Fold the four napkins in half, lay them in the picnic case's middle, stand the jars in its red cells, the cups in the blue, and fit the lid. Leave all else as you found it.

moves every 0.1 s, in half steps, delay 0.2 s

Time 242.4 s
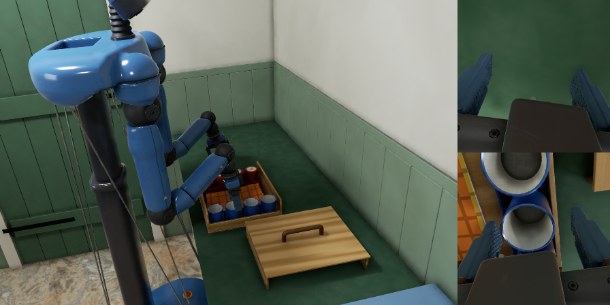C526 R490712572510599502523500403080e427681521 L472722693521598505404521480090e413681627

R564492449500500502500
R566492449498502504500
R568494452498502504500
R568496454498502504500
R568496454500502504496
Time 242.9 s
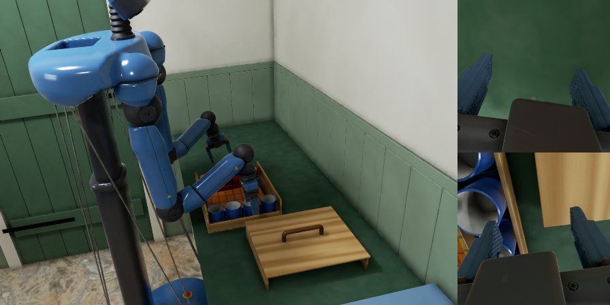C526 R506710559508600502523500403076e433681524 L472722692521598505404521480090e413681627

R566496451500502504500
R564498449498502504496
R565500447498502504500
R563500447500502504496
R561498445500502502500
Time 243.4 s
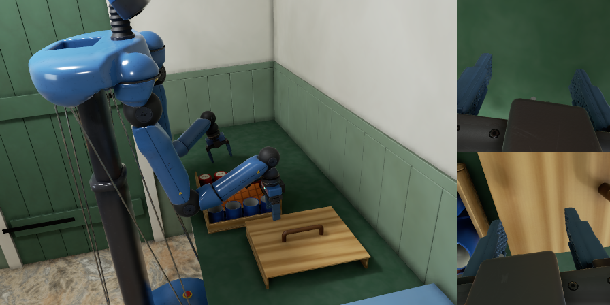C526 R526709544503600501521500402068e451677526 L472722692521598505404521480090e413681627

R561498445498502502496
R561500447498502502500
R554504454500502502495
R542508465
R529514479
